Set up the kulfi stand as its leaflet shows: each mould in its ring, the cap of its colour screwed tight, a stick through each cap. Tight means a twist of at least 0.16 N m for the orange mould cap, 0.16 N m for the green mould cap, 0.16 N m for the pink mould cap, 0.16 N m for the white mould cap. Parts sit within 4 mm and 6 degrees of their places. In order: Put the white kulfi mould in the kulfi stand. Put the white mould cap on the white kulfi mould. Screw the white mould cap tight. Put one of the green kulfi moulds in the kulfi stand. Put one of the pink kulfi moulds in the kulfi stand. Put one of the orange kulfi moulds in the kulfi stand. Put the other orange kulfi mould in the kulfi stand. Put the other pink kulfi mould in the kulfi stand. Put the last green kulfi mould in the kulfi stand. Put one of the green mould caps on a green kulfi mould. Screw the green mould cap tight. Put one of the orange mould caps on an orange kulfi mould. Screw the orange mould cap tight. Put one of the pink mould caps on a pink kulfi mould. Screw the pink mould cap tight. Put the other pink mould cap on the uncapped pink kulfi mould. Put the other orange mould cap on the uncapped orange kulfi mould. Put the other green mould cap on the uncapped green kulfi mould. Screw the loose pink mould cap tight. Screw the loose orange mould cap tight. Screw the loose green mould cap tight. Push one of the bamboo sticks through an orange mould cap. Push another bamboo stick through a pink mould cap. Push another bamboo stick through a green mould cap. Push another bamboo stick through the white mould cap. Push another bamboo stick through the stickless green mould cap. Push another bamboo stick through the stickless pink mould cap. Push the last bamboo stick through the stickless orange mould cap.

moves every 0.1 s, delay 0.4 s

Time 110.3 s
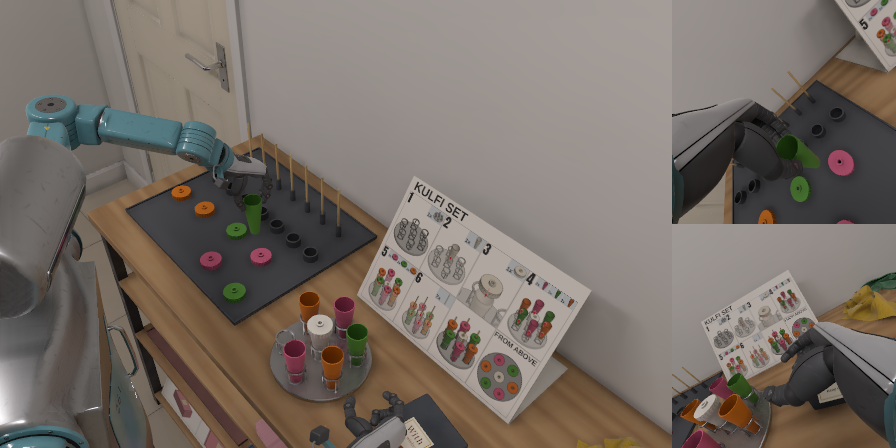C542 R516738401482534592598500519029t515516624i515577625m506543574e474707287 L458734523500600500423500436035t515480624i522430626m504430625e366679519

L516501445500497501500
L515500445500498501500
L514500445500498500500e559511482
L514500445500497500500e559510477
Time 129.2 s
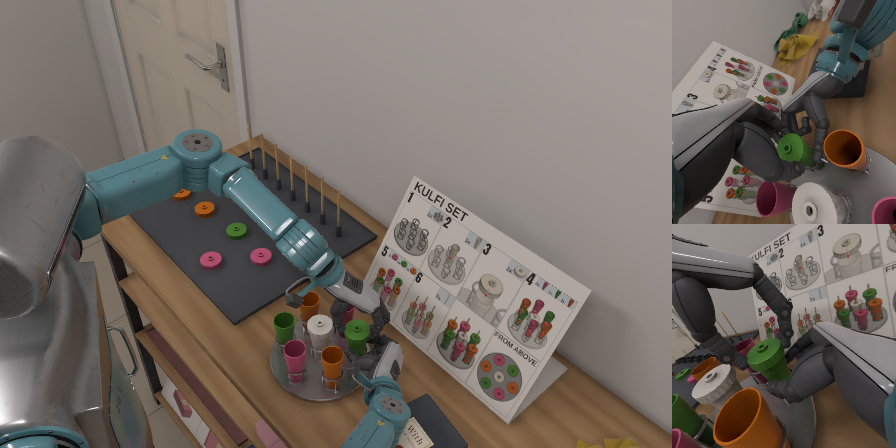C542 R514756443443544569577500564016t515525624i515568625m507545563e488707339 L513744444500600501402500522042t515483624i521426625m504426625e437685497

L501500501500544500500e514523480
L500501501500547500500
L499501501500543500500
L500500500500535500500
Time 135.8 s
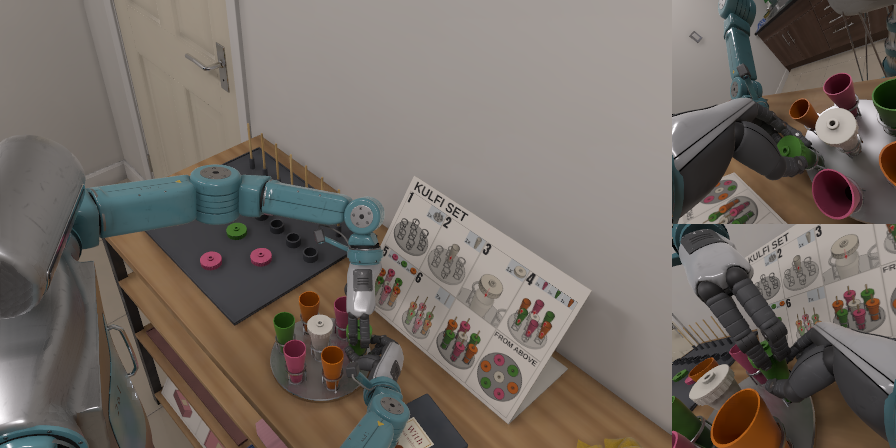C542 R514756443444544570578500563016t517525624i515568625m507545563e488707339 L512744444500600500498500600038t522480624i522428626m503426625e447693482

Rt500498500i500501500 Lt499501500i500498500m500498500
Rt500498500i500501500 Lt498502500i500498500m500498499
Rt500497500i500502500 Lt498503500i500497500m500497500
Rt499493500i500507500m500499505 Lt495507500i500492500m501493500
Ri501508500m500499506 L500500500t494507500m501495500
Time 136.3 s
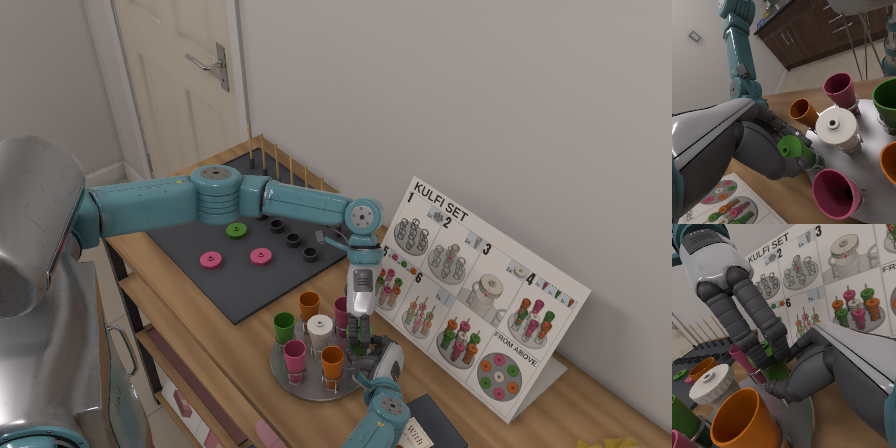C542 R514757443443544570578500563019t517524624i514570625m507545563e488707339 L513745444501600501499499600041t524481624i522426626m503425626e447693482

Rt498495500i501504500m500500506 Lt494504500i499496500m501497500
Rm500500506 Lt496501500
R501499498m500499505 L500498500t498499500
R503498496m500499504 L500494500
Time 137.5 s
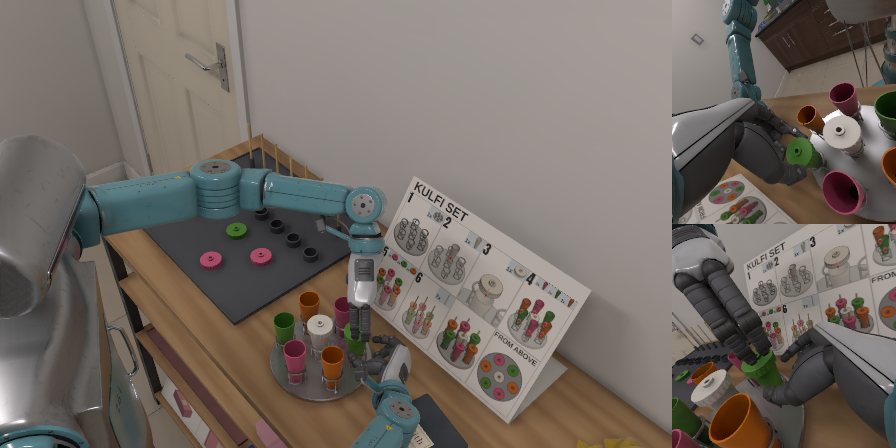C542 R517752438443544569577500564030t515516624i515578625m507544574e490703336 L513736444500600500499500600055t516488624i521418626m504418625e447690483

R500490500
hold
R500499500
hold
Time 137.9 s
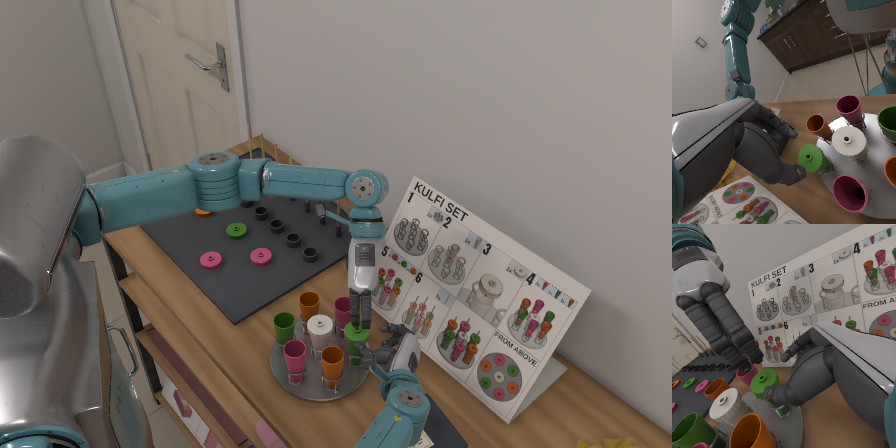C542 R520740436443544569577500564030t515516624i515578625m507544574e492694331 L513728444500600500499500600055t515488624i521418626m504418625e448686483

hold
B498505494
B493516480
B487529462
B482540449
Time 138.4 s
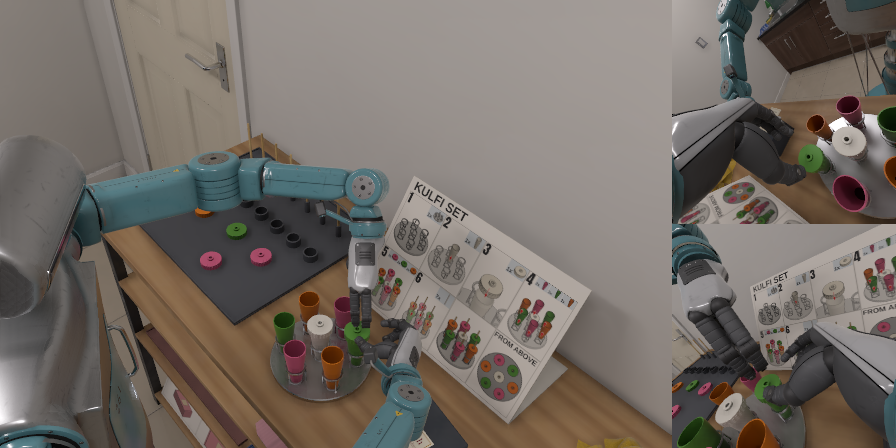C542 R520737436443544569577500564030t515516624i515578625m507544574e493692330 L513728444500600500499500600055t515488624i521418626m504418625e448686483

B481544445
B483539450
L501501500 B488529462
B494515480
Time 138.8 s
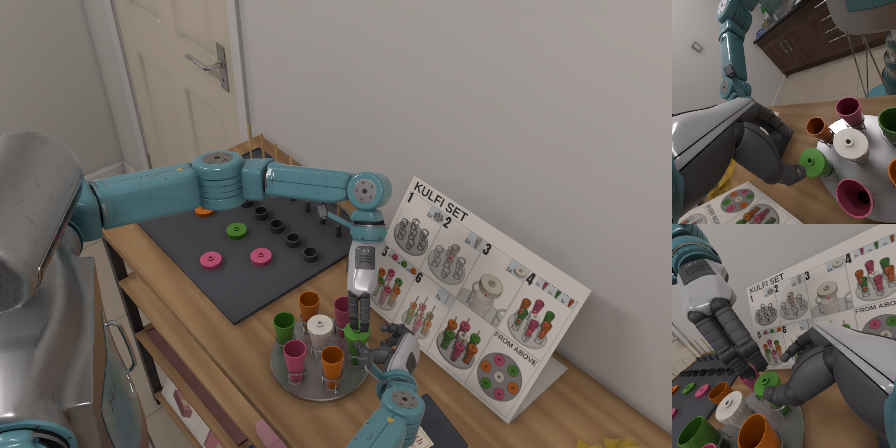C542 R518737433447544573581500559030t515516624i515578625m507544574e485692329 L512728442500600501505500600055t515488624i521418626m504418625e449686484

hold
hold
hold
hold
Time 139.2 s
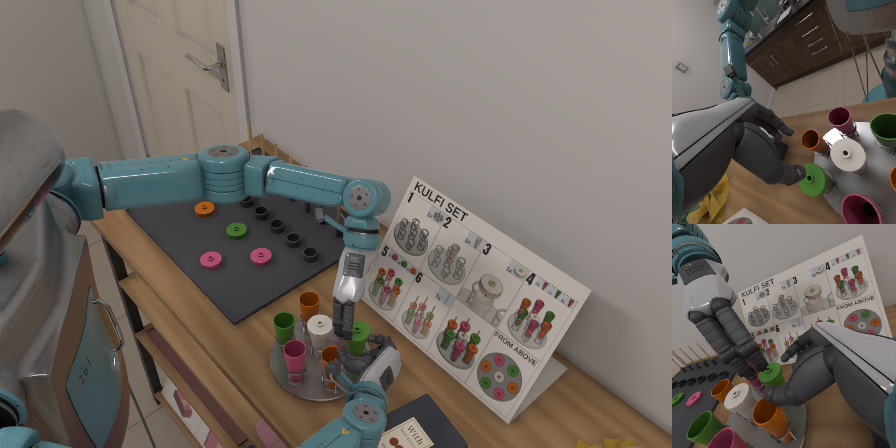C542 R512737428458544580589500546030t515516624i515578625m507544574e464692330 L507728438500600500520500598055t515488624i521418626m504418625e452686488

hold
hold
hold
R499500498500502500500 L496501505500499500500
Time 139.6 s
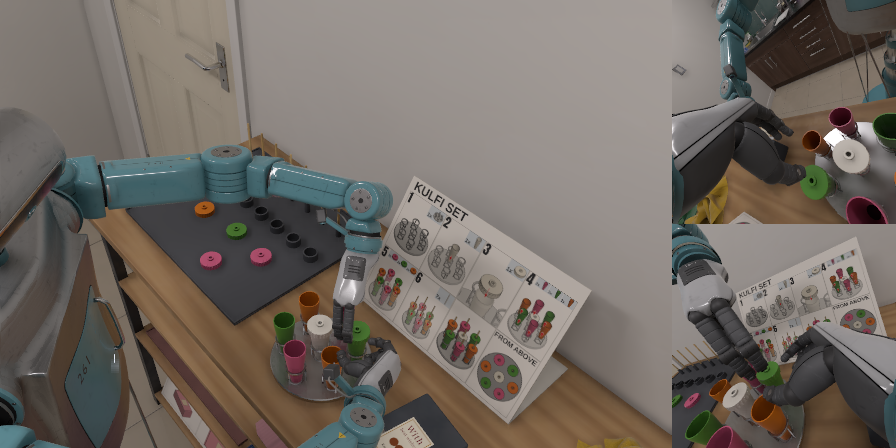C542 R512737426459544580589500546030t515516624i515578625m507544574e463692330 L507728437500600500521500598055t515488624i521418626m504418625e452686488

R497499497501504501500 L492503511500497500500
R494499494502507501500 L486505521500494500500
R492500492503510501500 L480507529500491500500t500503500i500497500m500497500
R490503490504513501500 L474510538500489500500
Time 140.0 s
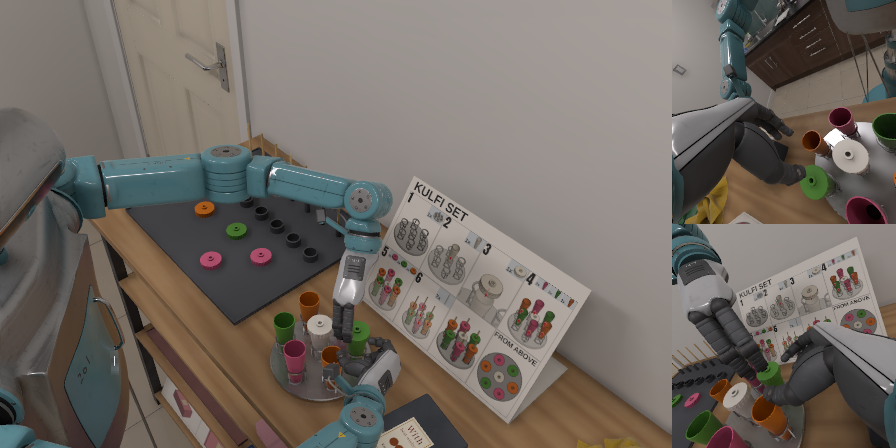C542 R512737427459544580589500545030t515516624i515578625m507544574e463692330 L507728437500600500520500598055t515488624i521418626m504418625e452686488

R488506491504515501500 L470511542499488500500m500498500
R486511492503516501500 L469511544499487501500e457504550
R485516493503516501500 L469511545500487501500
R485522494503516500500 L468512545500487501500
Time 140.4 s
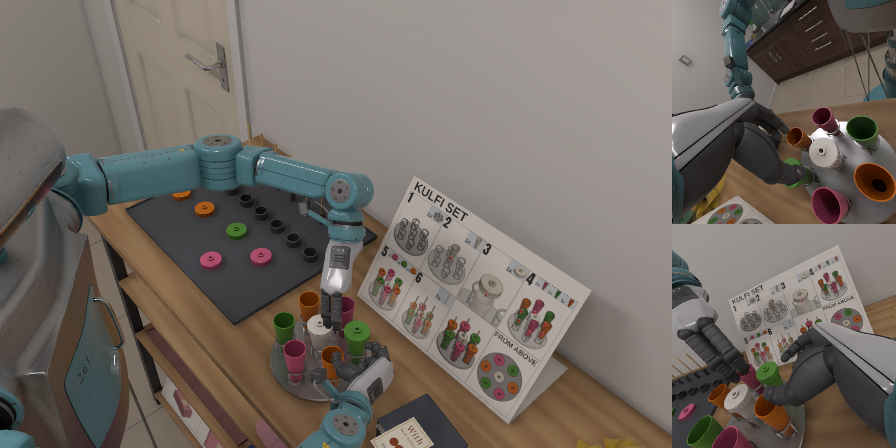C542 R510737424469541586594500534030t515516624i515578625m507544574e461693323 L500731447500600501510499599057t515489624i521417626m504417625e446689501

R486525495502516500500 L468512544500487500500
R487523497501515500500 L469512545500487500500
R489519498501513500500 L469511545500487501500
R492514499502509500500 L469511544500487501500
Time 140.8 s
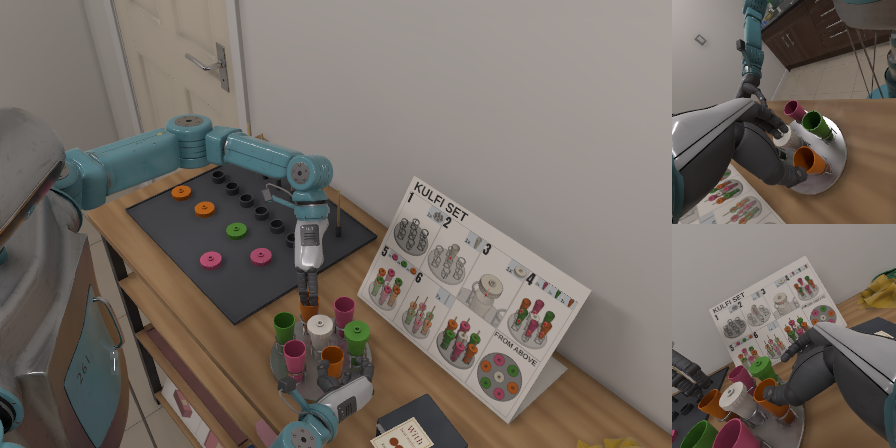C542 R505742421489536593599500512029t515516624i515578625m507544574e453706313 L487736466500600501491499600060t515491624i521416626m504416625e429691522

R495509499501506500500e489514503 L469512544500487501500
R497505500e496505501 L469512545500487500500
Re499502501 L469511545500487500500
L469511544500487500500
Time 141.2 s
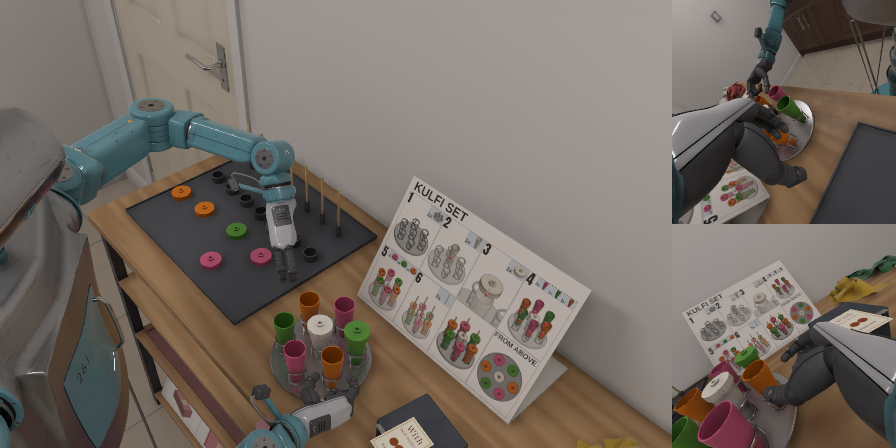C542 R501751419508535593600500491029t515516624i515578625m507544574e441725313 L473740485500600501471500596060t515491624i521416626m504416625e407690535

L469512544500487500500
L469512544500487500500
L469511545500487501500
L469511545500487501500e473488496
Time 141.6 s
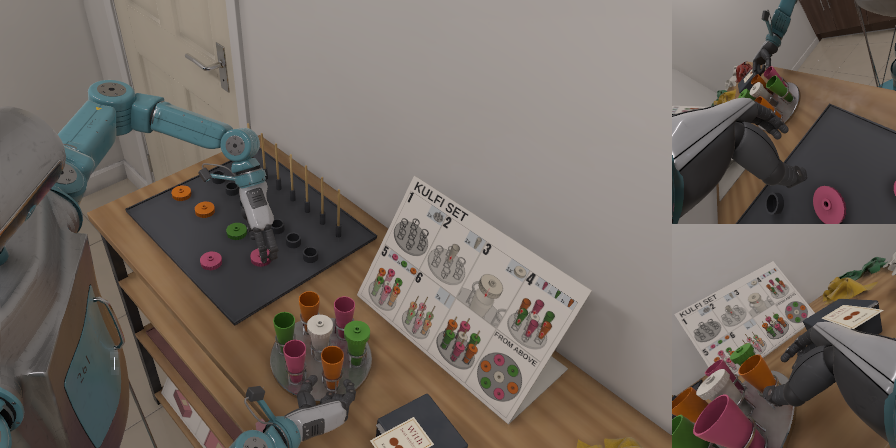C542 R500753419512534593599500487029t515516624i515578625m507544574e438728314 L460745504500600500453500588060t515491624i521416626m504416625e386683541

L469512545500487500500
L469512544500487500500
L468512544500487501500
L469511544500487500500
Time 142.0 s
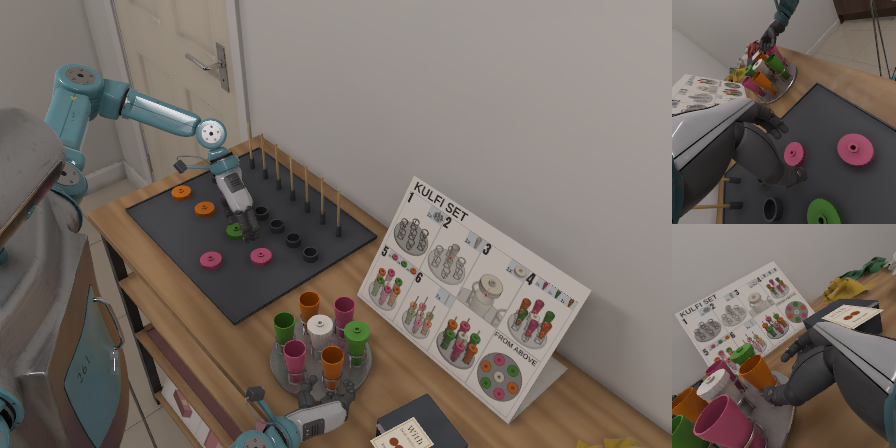C542 R500753419512534593599500488029t515516624i515578625m507544574e438728314 L446750523500600500437500578060t515491624i521416626m504416625e370674540

L470511544501487500500
L473510540501488500500
L476509534500490500500
L483506524500493500500e493507498
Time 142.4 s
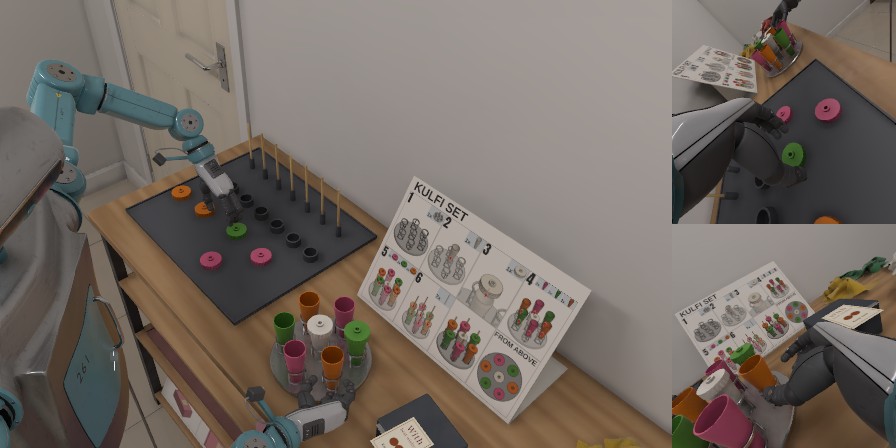C542 R500753419512534593599500488029t515516624i515578625m507544574e438728314 L433755541500600499423500564060t515491624i521416626m504416625e361671538

L490504515500496501500e496507499
L495502507
hold
hold
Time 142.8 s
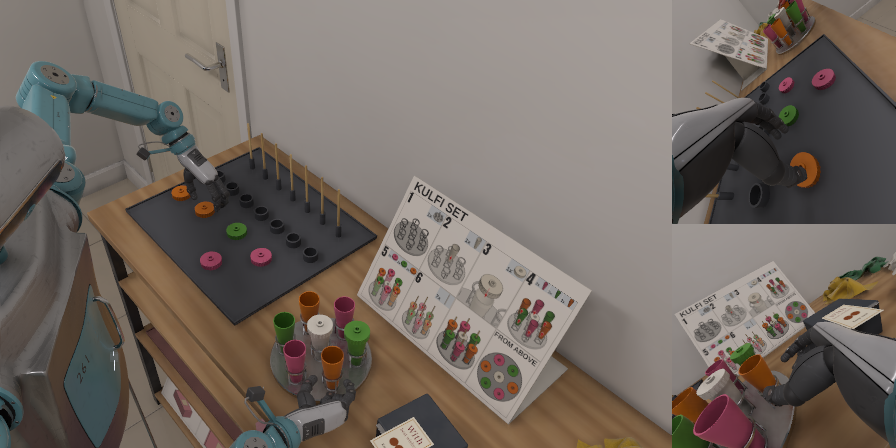C542 R500753419512534593599500488029t515516624i515578625m507544574e438728314 L422759557500600499414501550060t515491624i521416626m504416625e357671537

hold
hold
hold
L501500499
hold
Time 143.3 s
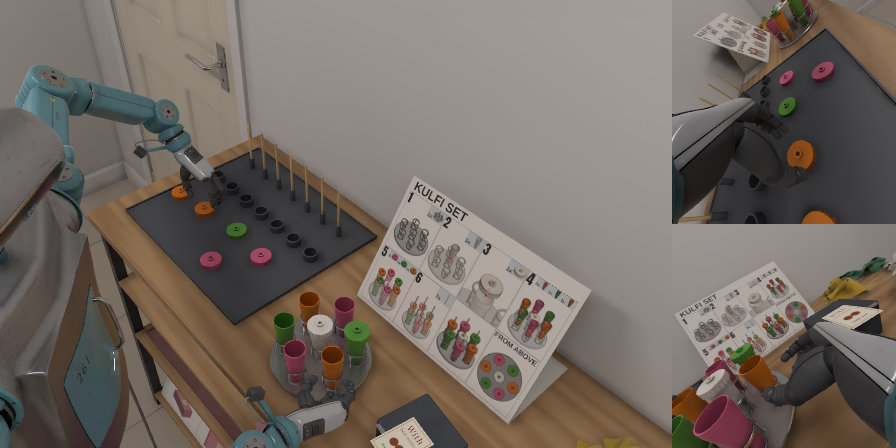C542 R500753419512534593599500488029t515516624i515578625m507544574e438728314 L420760560500600500413500549060t515491624i521416626m504416625e355673537

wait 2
L500504501
L499509501t500498500i500502500m500502500
L499514501t500495500i500501500m500501500e502509501
L499517501t501491500i500504500m500502500e502512501
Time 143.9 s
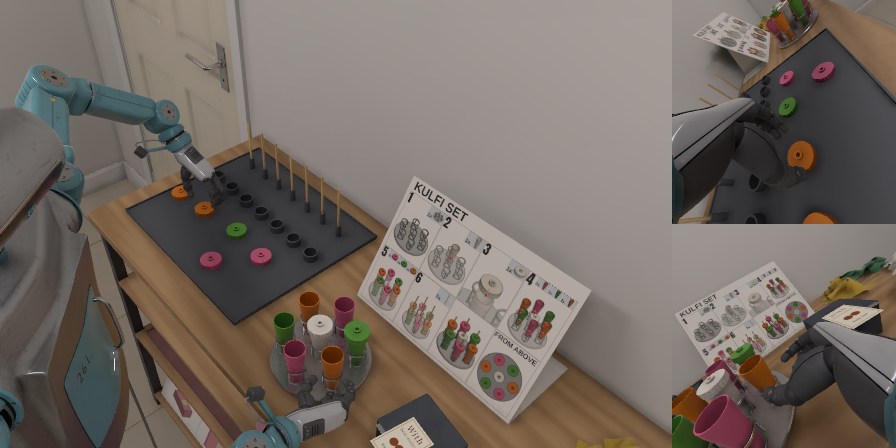C542 R500753419512534593599500488029t515516624i515578625m507544574e438728314 L420760560500600500413500549060t515491624i521416626m504416625e356673537

L500514500t500498500i500500499m500501500e502510501
L500510500t500502500i500501500
L500505500
hold
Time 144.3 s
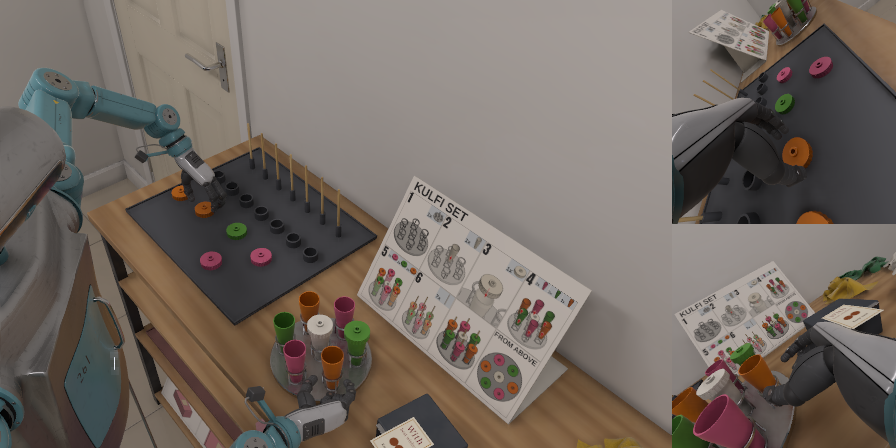C542 R500753419512534593599500488029t515516624i515578625m507544574e438728314 L420764560500600500413500549056t515488624i521417626m504417625e356675537

hold
Lt500495500i500505500m500505500
hold
Li500505500m500505500
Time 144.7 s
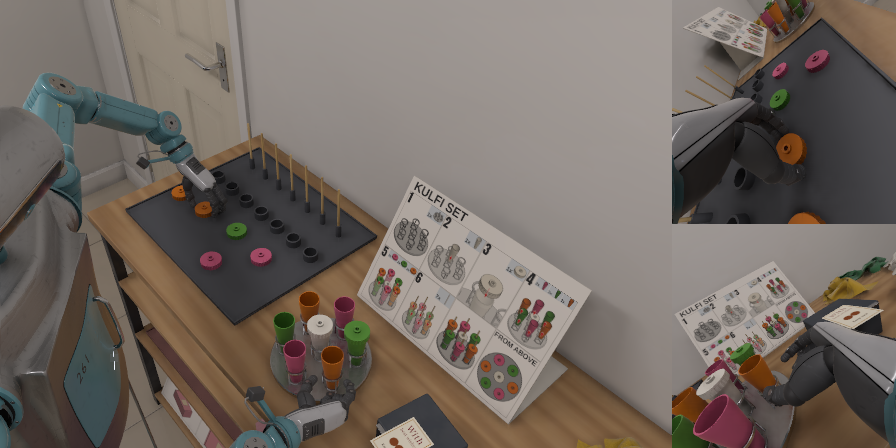C542 R500753419512535593599500488029t515516624i515578625m507544574e438728314 L420768560500600500413500549055t515488624i521418626m504418625e358678538

Lt500496500i500505500m500505500
Lt500496500i500506500m500505500
Lt500501500i500501500m500502500
Lt500495499i500503499
Lt501490499i500505499m500501499
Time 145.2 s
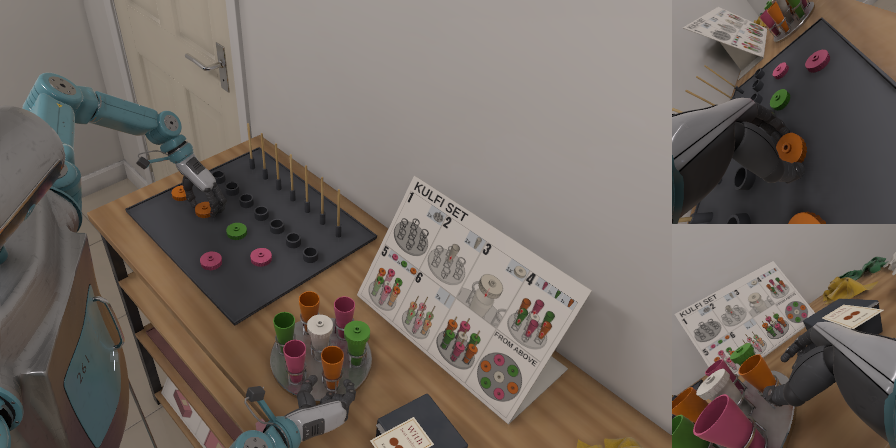C542 R500753419512534593599500488029t515516624i515578625m507544574e438728314 L420768560500600500413500549047t515484624i521422626m504422625e358678538

Lt501485498i500508498m500503499
Lt501487498
Lt501486498i500510498m500505499
R500500502 L502499498t501487498
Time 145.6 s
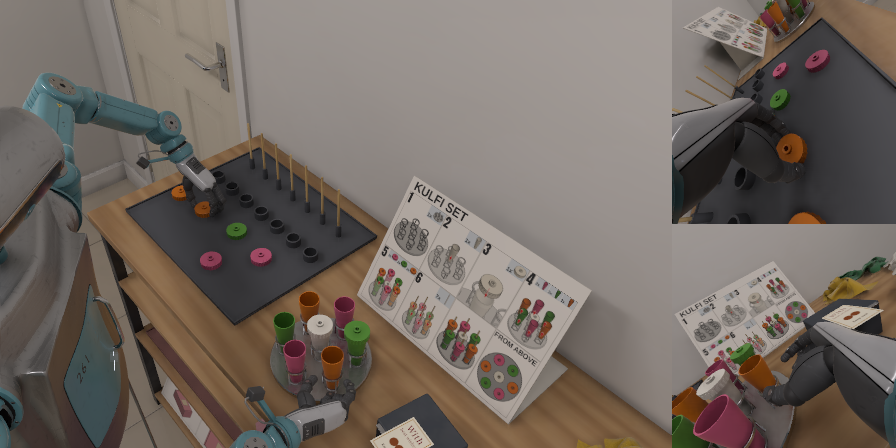C542 R500753419512534593599500488029t515516624i515578625m507544574e438728314 L420768560500600500413500549045t515485624i521425626m504424625e358678538

R501502505 L505498493
R501504510 L510496484i499509499
R502505515 L515493475
R502506516 L520490467
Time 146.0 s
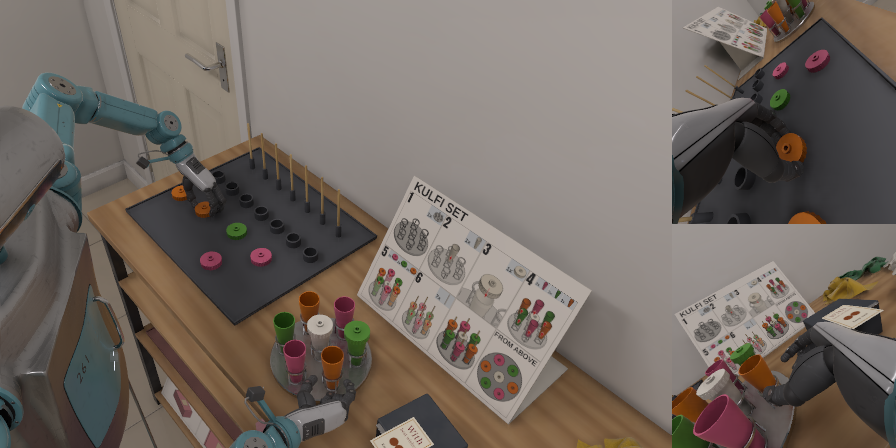C542 R500753419512534593599500488029t515516624i515578625m507544574e438728314 L420768560500600500413500549042t515482624i521425625m504425625e358678538

R502505516 L525488460
R502504513e504504512 L527487456500500499500
R502503508e503502508 L528486455
R501502504t500505500i500496500e501501504 L528486455
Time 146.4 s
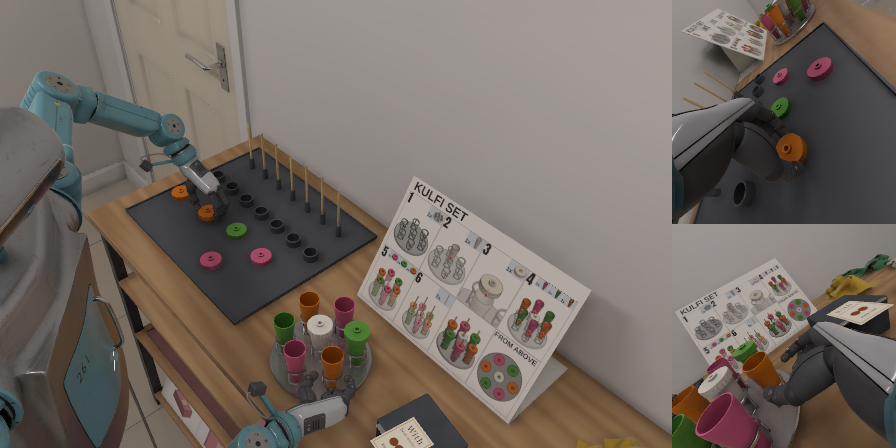C542 R500754423512534593599500488029t515516624i515578625m507544574e439730318 L424766554499600500413500549042t515482624i521425625m504425625e357677537

Re500500502 L528486455
Rt500505500i500496500 L527487455
Rt500504500i500496500 L527487456
Rt500504500i500496500 L528487456
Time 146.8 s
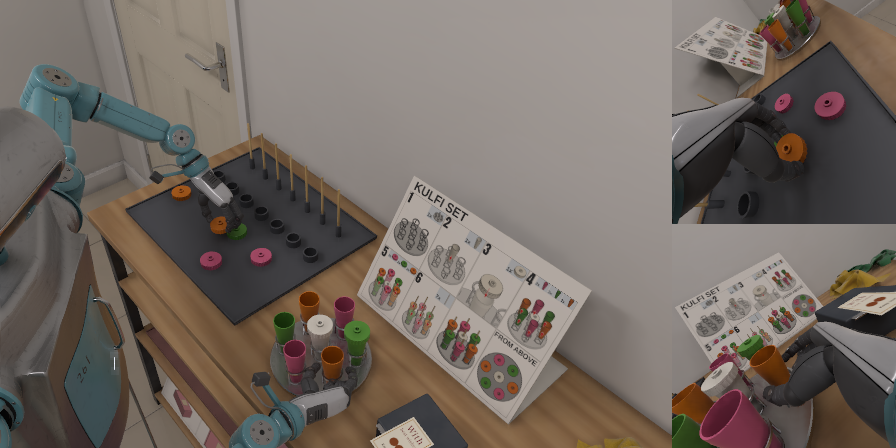C542 R501756429512534593599500488029t515516624i515578625m507544574e440732323 L435761536500600500413500549042t515482624i521425625m504425625e358673537

Rt500504500i500496500 L528487455
Rt500504500i500496500 L528487455
Rt499500500i500496500 L528487456
R500501500t500505499 L528486456
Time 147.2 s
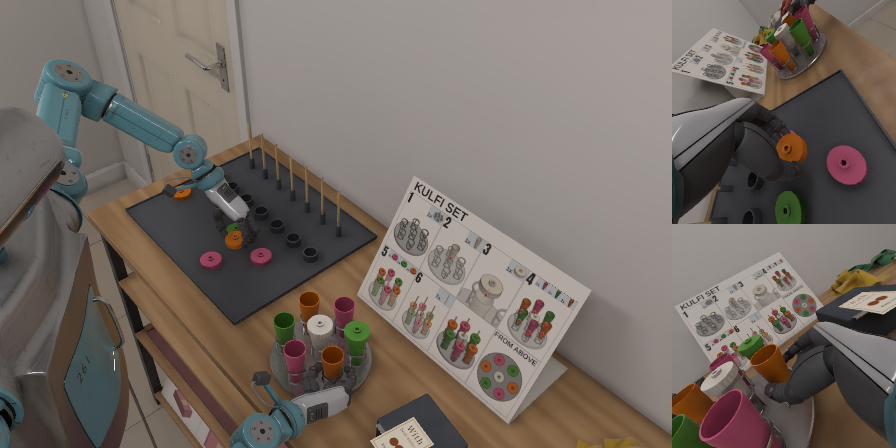C542 R501756429512534593599500487022t516521624i515573625m507544574e440732323 L447755517500600500413500549042t515482624i521426625m504425625e365672539

R500502500t501514497i502487497m500500497 L528486456
Rt502523493i503480494 L528487456500499500500
Rt502523493i503478493m500500497 L527487456500498500500
R500501500t502524492i503477492m500500497 L527487456500494500500
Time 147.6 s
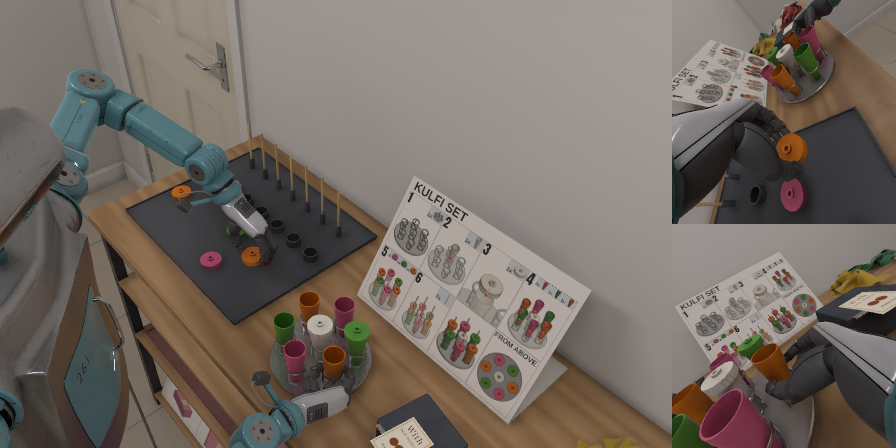C542 R501756429512535593599500487018t516524625i515570625m507544574e440732323 L459750498500600500413500549042t515482624i521426625m504425625e377679541

Rm500500497 L527487457500488499500e551518481
Rt501523493m500500497 L526488458500479500500
Rm500500497 L525488460500470500500
L524489461500463499500
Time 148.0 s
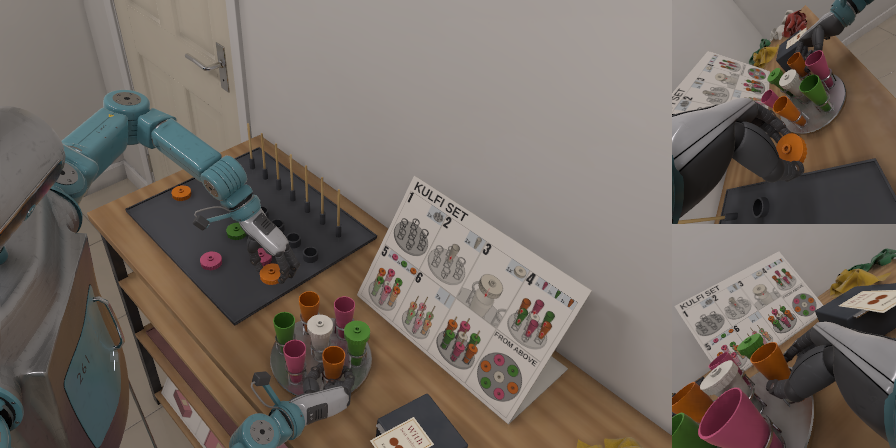C542 R501756429512534593599500488015t516526624i516568625m507544571e440732324 L471744479500600500412500547042t515482624i521426625m504425625e395689539

Rm500500497 L524489461500459499500
L524489461500458500500
Rm500500497 L524489461500458500500e553496430
L523490462500459500500e545480432
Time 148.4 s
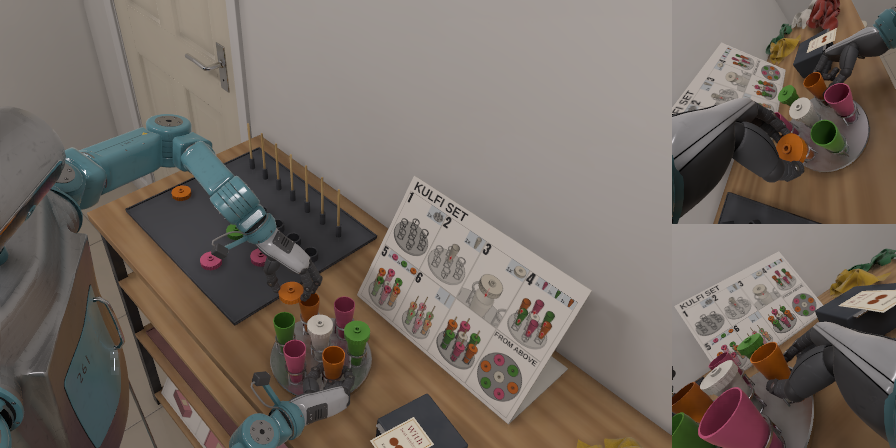C542 R501757429512534593599500487015t516526624i516568625m507544568e440732324 L482739462499600500402499520042t515482624i521426625m504425625e418697528

L522492464500461500500e536470434
Rm500501499 L519497469500466500500e525470442
L514504477500474499500e515480453
L509511486500483499500e507490470
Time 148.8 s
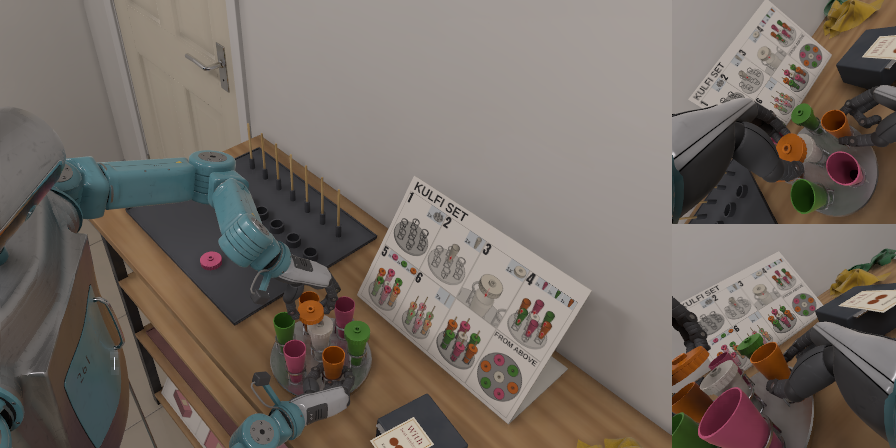C542 R501757429512534593599500488015t516526624i516568625m507544565e440732324 L492734445500600499408499461042t515482624i521426625m504425625e443701502

L504516493500492500500e503495485
L502516497e501497495
L501512499e500499500
L500507500e500499501
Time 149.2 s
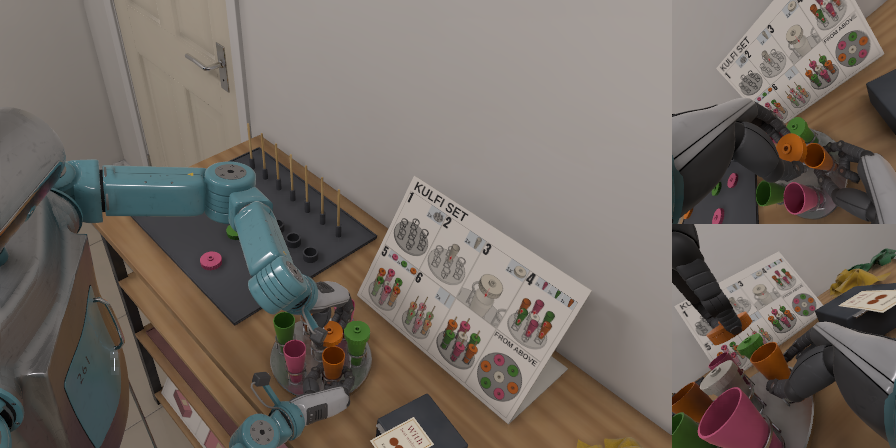C542 R501757429512534593599500488015t516526624i516568625m507545563e440732324 L500732432500600500438500421042t515482624i521426625m504425625e454690478

L500503500500500500500e500499500
L500501500e500499500
hold
hold
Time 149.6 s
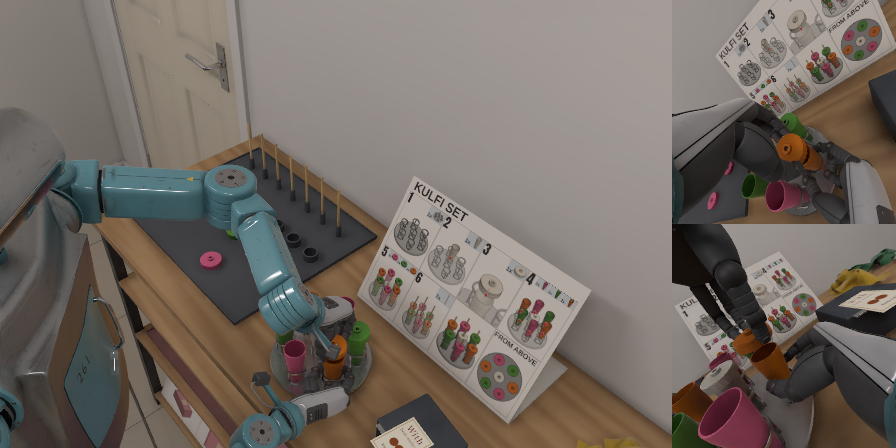C542 R501757429512534593599500488015t516526624i516568625m507545563e440732324 L502738430500600500444500417042t515482624i521426625m504425625e455688474

L500501501499500500500
L500504501498500500500e500497503
L501506501497500501500e500496504
L501507501497500501500e500497504
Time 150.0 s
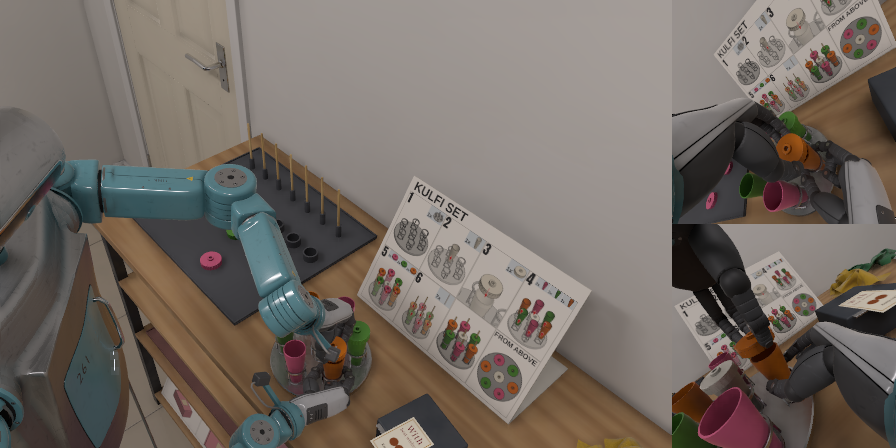C542 R501757429512534593599500488015t516526624i516568625m507545563e440732324 L502739430500600500444500417042t515482624i521426625m504425625e455688474

L501508501
L500507501
L500505500
L500504500500502500500
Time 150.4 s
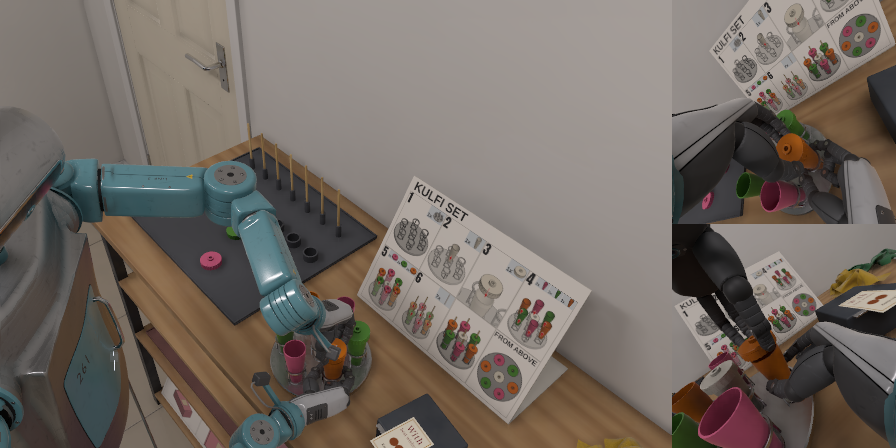C542 R501757429512534593599500488015t516526624i516568625m507545563e439732324 L502741430499600497444497417042t515482624i521426625m504425625e455687475

L501502499500511500500
L501501499500524500500
L500502499500539500500
L500502499500551501500
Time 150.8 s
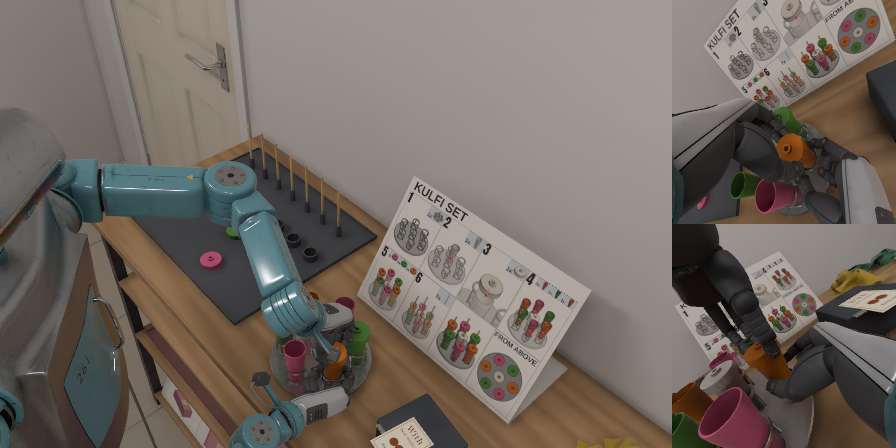C542 R501757429512534593599500488015t516526624i516568625m507545563e440732324 L502744430499600496444496417042t515482624i521426625m504425625e455688476

Rt502523493 L500502500500556501500
L500502500499557500500
L499502500499556500500e484496536
L499502500500555500500
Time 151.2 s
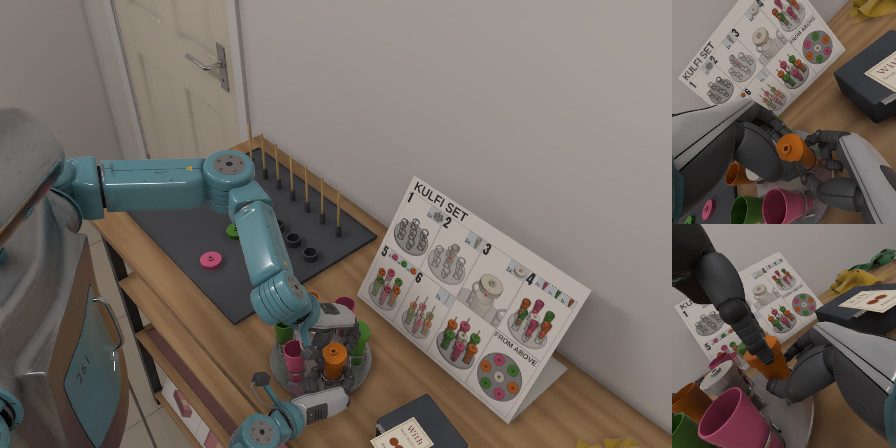C542 R501756429512534593599500487015t516526624i516568625m507545563e440732324 L502744430498600497415496447042t515482624i521426625m504425625e453687483

L500502499500550500500
L500502500499545500500
L500502500499543500500
L500502500499543500500
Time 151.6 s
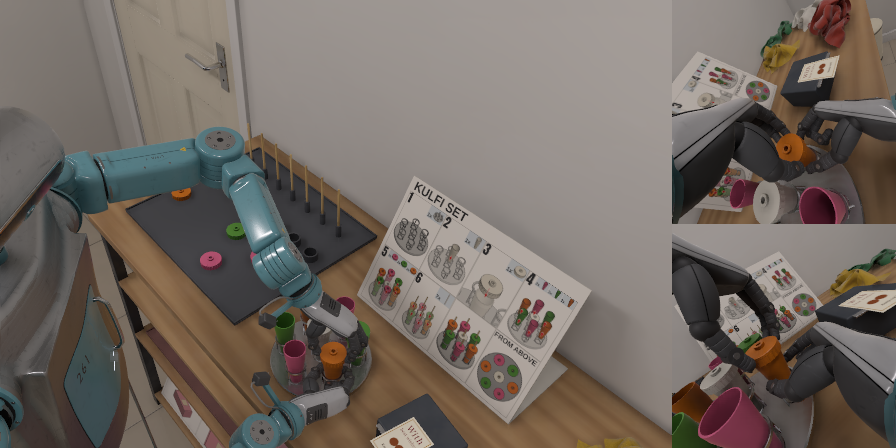C542 R501757429512534593599500487016t516526624i516568625m507545563e439732324 L501744430495600500404495526042t515483624i521426625m504425625e447685500

L500502500499543500500
L500502500500546500500
L500502500500551500500
L500502500500549501500t500493499i500504499m501502500
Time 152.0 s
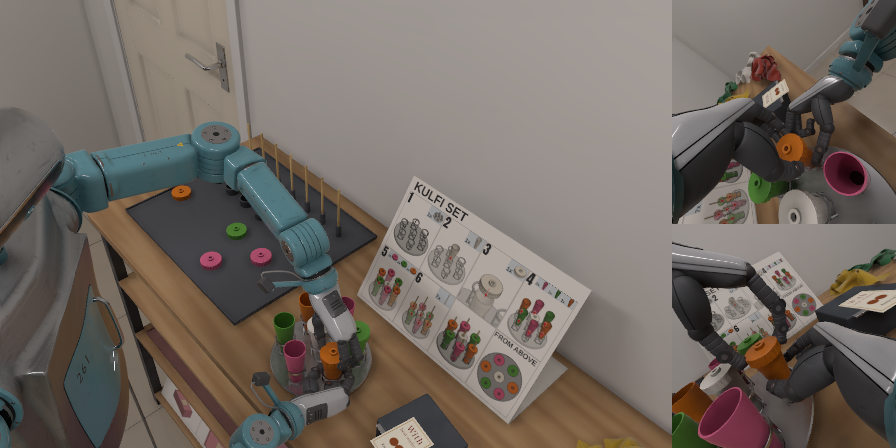C542 R501757429512534593599500487015t516526624i516568625m507545563e439732324 L501744430496600503440495580042t516483624i521426625m504425625e445685504

L499502499499540501500t499500500i500501500m500499500
L499501499499526500500t499501500i500499500
L499501500500512500500t499501500i500498500m500498500
L500501500t500501500i500497500m500497500
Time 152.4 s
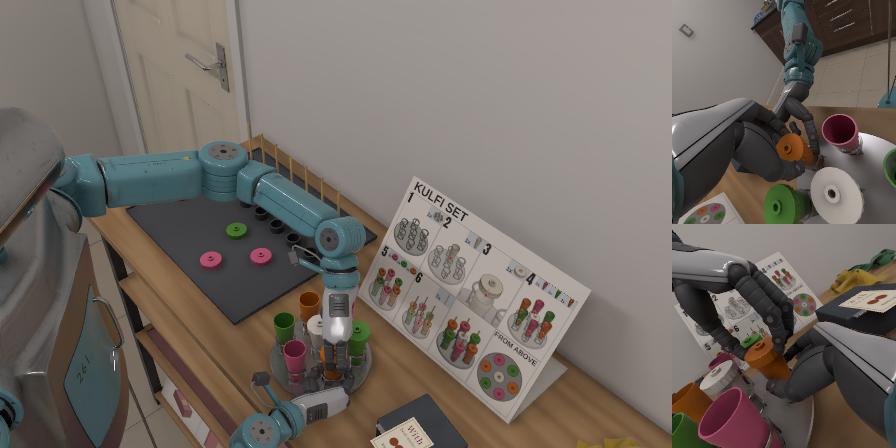C542 R501757429512535593599500487016t516526624i516568625m507545563e439732324 L501744430499600504504496600042t516483624i521426625m504426625e448690496

Lt500502500i500497500m500497500
L500498500499497500500t499504500i500495500m500495500
L500494501497490500500t499504500
L500493502496478500500
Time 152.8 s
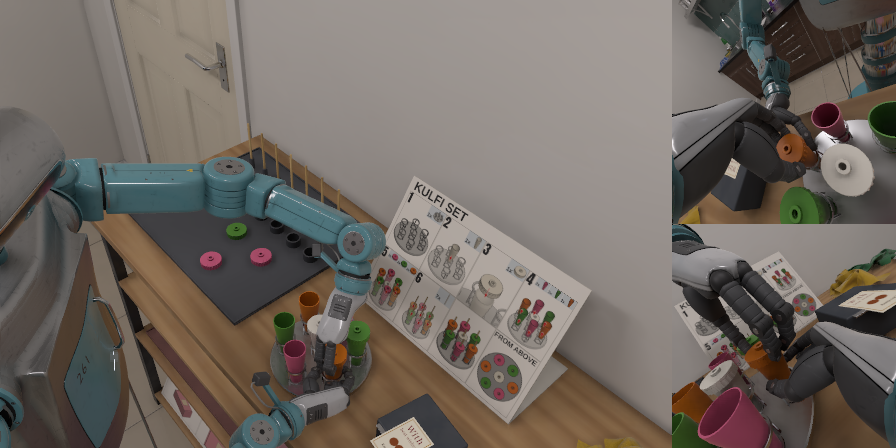C542 R501757429512534593599500487016t516526624i516568625m507545563e439732324 L501744430500600504535496594046t516485624i521424625m504424625e452691485

L500496501498462499500t499500500e485498541
L500499500499454499500e484491541
L499499499499454500500
L500500499499456500500
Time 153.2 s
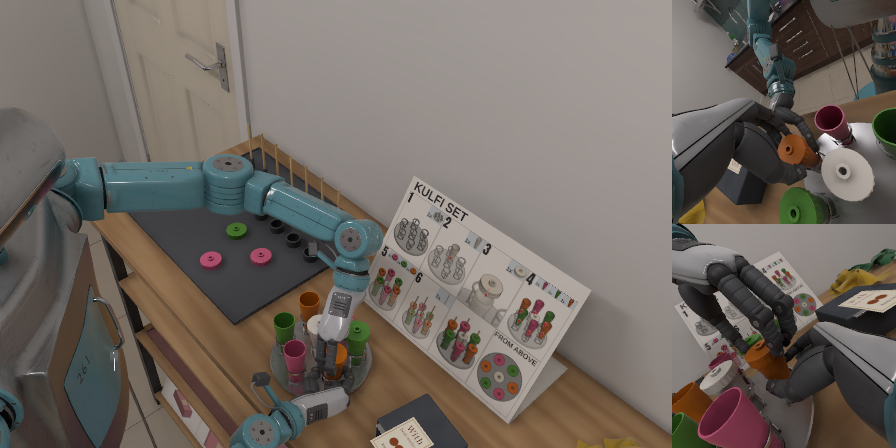C542 R501757429512534593599500488016t516526624i516568625m507545563e439732324 L501743430500600502525499597055t516489624i521419625m504419625e451692487

L500500499499458500500
L500500499499460500500e496496507
L500500499499459500500
L501500499500455500500
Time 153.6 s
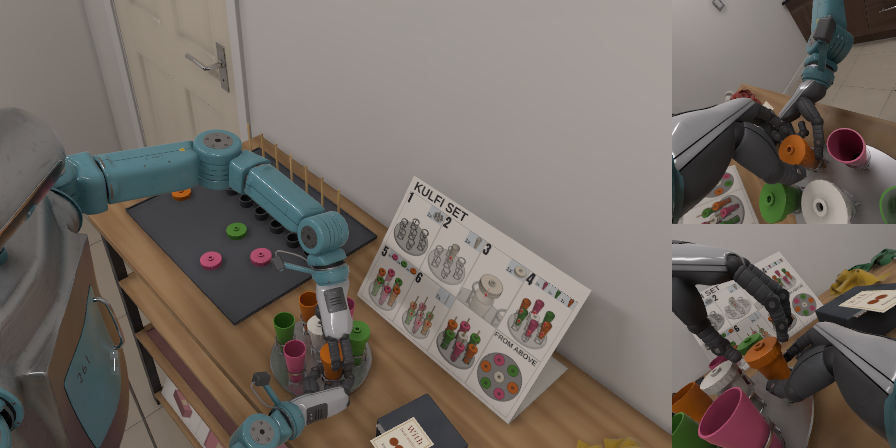C542 R501757429512534593599500488016t516526624i516568625m507545563e440732323 L501742430500600501462499593055t515488624i521419625m504419625e445689503

L502500499500452500500
L502500499500450500500
L502500500500448499500e516504467
L501500500500447499500
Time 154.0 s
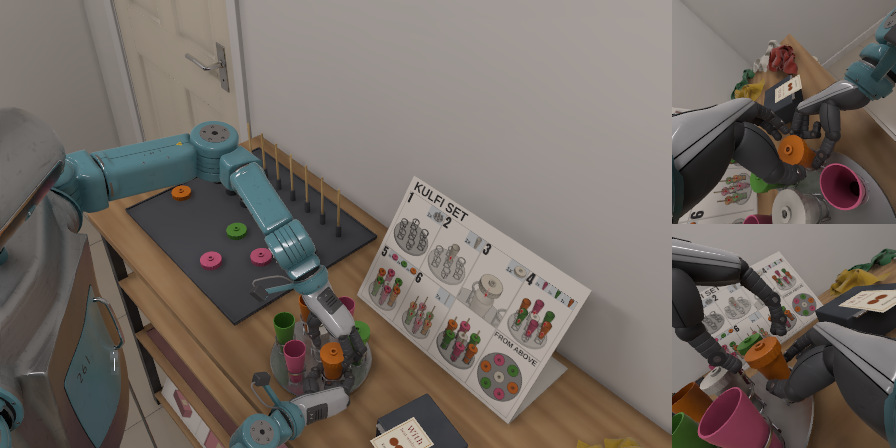C542 R501757429512534593599500488016t516526624i516568625m507545563e440732323 L501742430500600500416499555055t515488624i521419625m504419625e444686506

L501500500501448500500
L501500500501448501500e512507453
L500502500501453501500t500495500i500504500m500504500e510499456
L499506500501466500500i500505500m500505500e506494468
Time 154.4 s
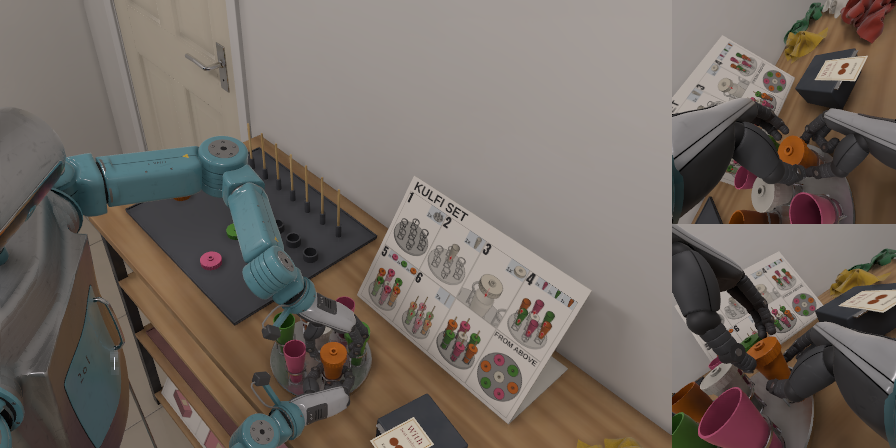C542 R501757429512534593599500488016t516526624i516568625m507545563e440732324 L502742430500600499401500484055t515488624i521419625m504419625e449688497

L500507500501480500500t500495500i500505500e503494481
Rt503523493 Lt500496500i500505500m500505500
L499501500500502501500t500496500i500505500m501500500
L499501500500515500500t500499500i500501500
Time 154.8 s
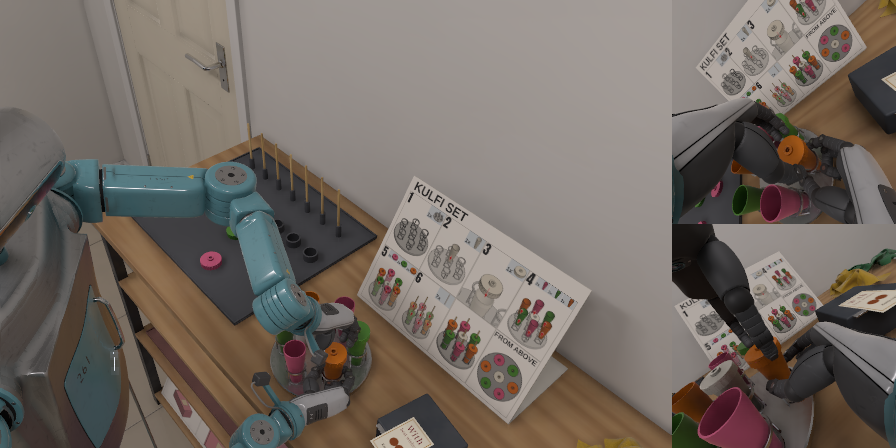C542 R501757429512534593599500488016t516526624i516568625m507545563e440732324 L502743430500600499435500424051t515486624i521420625m504420625e454690479

L500501500500529500500t500495499i500503499m500501499
L499501500500543501500t500490498i500506499m500504499
L499500500500552500500t500487498i499508499
L499500500500556500500m500504500
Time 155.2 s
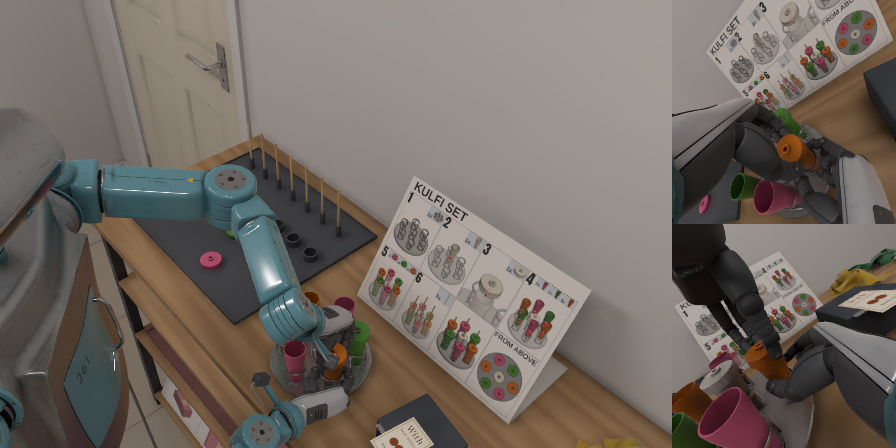C542 R501757429512534593599500488016t516526624i516568625m507545563e439732324 L502744430500600500440500420045t515483625i521425626m504423625e455689474

L499500501500557500500t500488498i499509498m500506499
L499500501499557500500e482493539
L499500501499554501500
L499500501499548500500
